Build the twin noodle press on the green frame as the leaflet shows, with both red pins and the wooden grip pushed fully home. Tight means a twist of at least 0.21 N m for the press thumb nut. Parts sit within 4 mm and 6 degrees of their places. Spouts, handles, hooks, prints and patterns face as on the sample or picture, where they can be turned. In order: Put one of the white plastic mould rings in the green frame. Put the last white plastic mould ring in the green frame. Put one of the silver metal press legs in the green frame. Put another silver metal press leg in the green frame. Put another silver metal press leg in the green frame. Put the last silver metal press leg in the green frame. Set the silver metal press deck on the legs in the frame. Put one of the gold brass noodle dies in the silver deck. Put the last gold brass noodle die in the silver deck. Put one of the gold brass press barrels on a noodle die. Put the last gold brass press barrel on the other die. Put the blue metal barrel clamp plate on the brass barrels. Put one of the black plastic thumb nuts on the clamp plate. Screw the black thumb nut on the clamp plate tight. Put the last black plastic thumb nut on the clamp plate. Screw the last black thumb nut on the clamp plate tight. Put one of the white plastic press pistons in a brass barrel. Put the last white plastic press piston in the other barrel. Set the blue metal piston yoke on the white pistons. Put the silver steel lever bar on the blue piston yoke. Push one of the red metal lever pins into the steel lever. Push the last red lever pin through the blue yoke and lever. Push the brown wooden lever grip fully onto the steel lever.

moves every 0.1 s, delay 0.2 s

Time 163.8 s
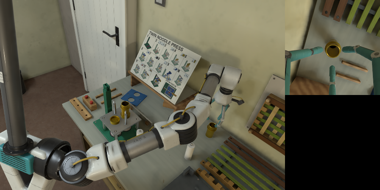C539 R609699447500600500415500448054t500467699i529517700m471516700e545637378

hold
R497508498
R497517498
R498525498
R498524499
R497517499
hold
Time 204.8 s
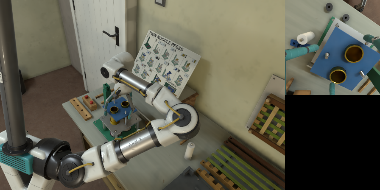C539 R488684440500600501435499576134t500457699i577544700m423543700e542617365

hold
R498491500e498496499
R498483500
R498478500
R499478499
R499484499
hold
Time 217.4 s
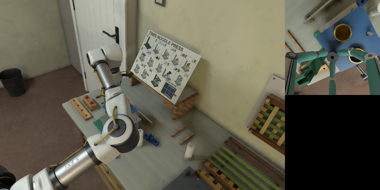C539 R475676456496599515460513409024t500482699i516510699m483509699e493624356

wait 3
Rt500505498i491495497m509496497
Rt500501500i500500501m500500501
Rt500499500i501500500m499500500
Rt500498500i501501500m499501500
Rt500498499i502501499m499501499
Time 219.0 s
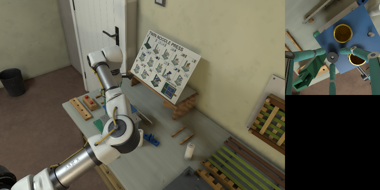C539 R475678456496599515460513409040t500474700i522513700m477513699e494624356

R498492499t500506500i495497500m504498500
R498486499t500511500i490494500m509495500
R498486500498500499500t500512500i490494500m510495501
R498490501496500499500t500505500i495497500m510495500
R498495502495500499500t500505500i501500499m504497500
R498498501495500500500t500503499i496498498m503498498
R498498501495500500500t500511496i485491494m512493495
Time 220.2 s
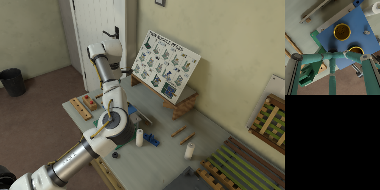C539 R474674456497600506460505408000t500494697i505503697m495503697e488621362

R499507500499504500500t500508497i490494496m510494496
R499506499500511500500t500497501i503501501m497502501e500500501
R499506500499529501500i504502502m495503502e499498499
R499505500499547501500t500495502e498495499
R500506500498560502500t500495503m494503503e498493499
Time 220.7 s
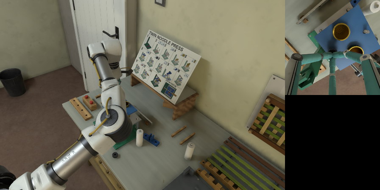C539 R474676456498600503454502411000t500493698i506503697m495503698e487621364

R500506500498566502500t500494503i504504503m494503503e497492500
R500506499498568503500m494503503e496492499
R499506499498569502500t500493503i504504503m494503503e495491500
R499507499498569502500t500493503i505505503m494503503e495492498
R499507499498569502500t500492503e493489499
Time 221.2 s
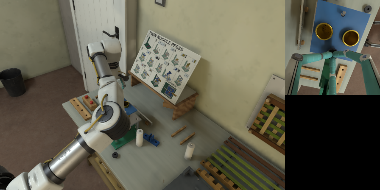C539 R474675456498600504403499477003t500493699i507503698m493504699e485616363

R499507499498569503500i506505502m494503502e494491499
R499507499498569503500t500492502i506506502e493490500
R499507499498570503500e492489500
R498507499498569502500t500491503m494503502e491489501
R498507499498569502500t500491503e491490502
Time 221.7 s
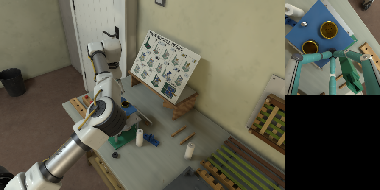C539 R474675456498600503421496561006t500492699i508505699m492505700e482611362

R498507499498569502500m494503502e490489500
R498507499499569503500t500491503i504503502e489487501
R498507499499569503500t500491503e488487503
R498507499498569503500t500490503i504502502e492493502
R498507500498569503500m494503502e496498503
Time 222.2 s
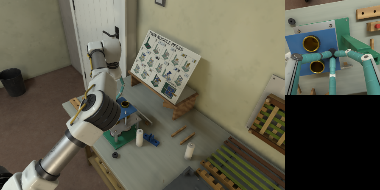C539 R474675456498600503517497599008t500491699i510507700m491505699e476603361

R498507500498569502500i503501502e499502503
R498508499498569502500e500502502
R498508499498569502500e503505502
R498508499498569502500i502502501e502504502
R497508500498569503500t500493502e503505501
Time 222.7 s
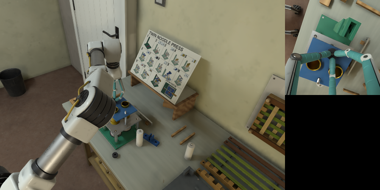C539 R475675456498600503592500540010t500488700i510505700m490505699e474601362

R497508500498569503500t500494502e501503501
R497508500498569502500e502504501
R498507500498566502500t500496502m495502503e498500501
R497502500499548502500i501502501
R498497500499527501500t500497501m496501502
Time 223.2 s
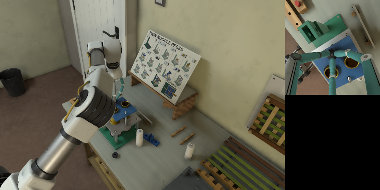C539 R475675456498600503589503454011t500487700i510506700m490506699e474601362

R498496500499507500500
R498495500500493500500t500503499i501501501
R497495499501472499500t500505498i500499500
R498497499501454499500t500505498i499498499m503499499e511513501
R499499499501441498500i498498499m504498498
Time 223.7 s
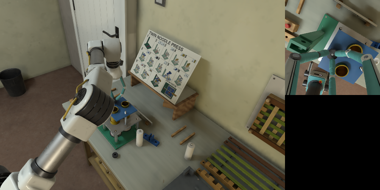C539 R474674456498600503566503425016t500485701i511507701m487507701e473600362

R499500500501436498500e513518504
R499499500501434498500
R498499499502433498500m501500500e513517503
R498499500502433498500
R498499499501433498500
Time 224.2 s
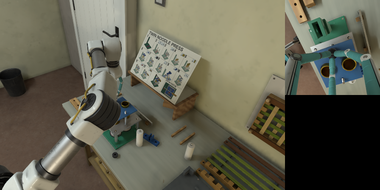C539 R474674456498600503600502493009t500490699i509505700m490505699e478605362

R499500500501433498500e509517505
R499500500501433498500e505511504
R499499500501433498500
R498499499501433498500e505512504
R499500500501434498500
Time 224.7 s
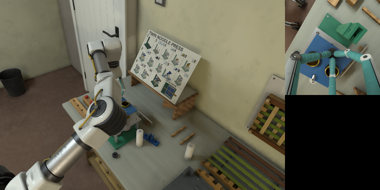C539 R474674456498600503562499578008t500490699i509505700m491505700e482611362

R499500500501434498500
R498499500501433498500e506516506
R498499499501433498500
R498499499502433498500e505513504
R498500499502433498500
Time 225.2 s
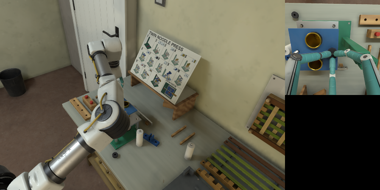C539 R474674456498600503462497593008t500490699i509505700m491505700e485617363

R499500500501433498500
R498499500501433498500e503513505
R498498500501433498500
R498499500502433497500e503511504
R499499500502433497500
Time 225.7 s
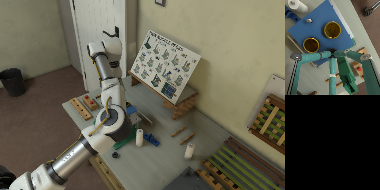C539 R474674456497600503402497521008t500490699i509505700m491505700e487622365

R499499499502433498500e503511504
R499498499501434498500
R498499499501434498500
R498500500501433498500e501511505
R499499500501433498500
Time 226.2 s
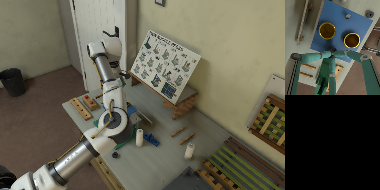C539 R474674456498600503427500432008t500490699i509505700m491505700e488627366

R498499500501433498500
R498499500502437498500e501509504
R498499500501455498500
R498499499501475499500
hold
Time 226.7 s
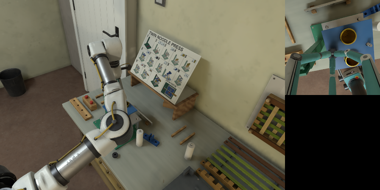C539 R474674456498600503512503401008t500490699i509505700m491505700e489630367

hold
hold
R499498500
hold
hold
R498504500
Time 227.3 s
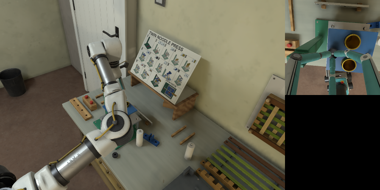C539 R474674456498600503525503403008t500490699i509505700m491505700e489630367

R498508499
R499510499500504500500
R499507499500511500500
R499507500499528501500e501502500
R499507501498546502500e500499498
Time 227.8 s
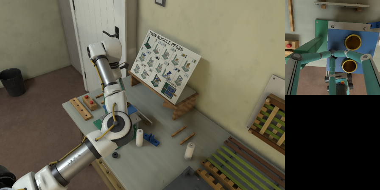C539 R474675456498600503524504403008t500490699i509504699m491505699e489631367

R499507501498559502500i500503501e499496499
R498507501498565502500e499495498
R498507500498567502500
R498507500498568502500t500499501i500504502
R498507500498568502500i500503501e500497497
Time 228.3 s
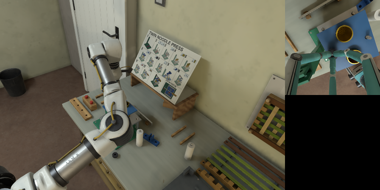C539 R474675456498600503464502407006t500490699i509503698m492506699e489629366

R498507500499568503500t500504499i495499499m505496498e500494497
R498507500499567503500t500508497i489495496m510493496e500494497
R498507500498567503500e499495498
R497506499498567503500t500505499i494497498m506497498e498494500
R497505499498568503500m505497498e498494499
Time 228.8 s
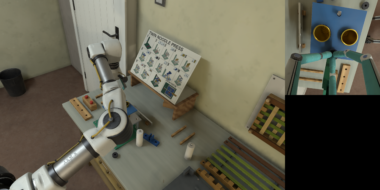C539 R475676456498600504401499486000t500493697i505502697m496502697e488624365

R497505499498568503500e498493497
R497506500498568503500m505498498e497493499
R497506500498567503500t500503500i495498499m504498499e496491499
R497506501499567502500i496499499m503498499
R497506501499568502500t500502500i497499499m503499499
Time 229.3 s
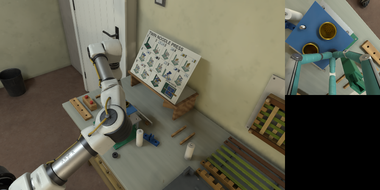C539 R475676456498600503426497567000t500493697i505502697m496502698e487621364

R497506501499568502500t500501500i498500499m502499499e496492498
R497506501499568503500t500500501i499500500m501500500e496491498
R497506501499567503500i499501500m500500501e495490499
R497506501499567503500t500502500i496499499m502498499e494489499
R497506501499567503500
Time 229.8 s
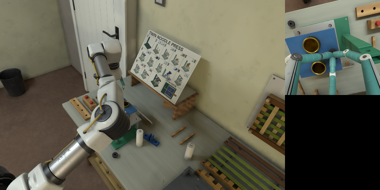C539 R475676456499600503513497599000t500493697i506502698m496503697e484615363

R497506501499568503500t500500501i498499500m501499500
R497506501498568502500t500499501i499500500m500499501e491489500
R497506501498568502500e489487501
R497506501498568502500m499500501
R498506501499568502500t500498501i500501501
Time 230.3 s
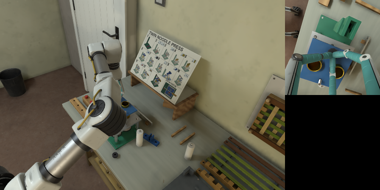C539 R475676456498600503593501537000t500494698i506503698m495503698e480608362

R498506500499568502500i501501501m498500501e490489502
R498506500499567502500t500498501e488487500
R498505500499564502500t500497501e488488502
R499500500499547502500i502502501e490491503
R499496500499527501500
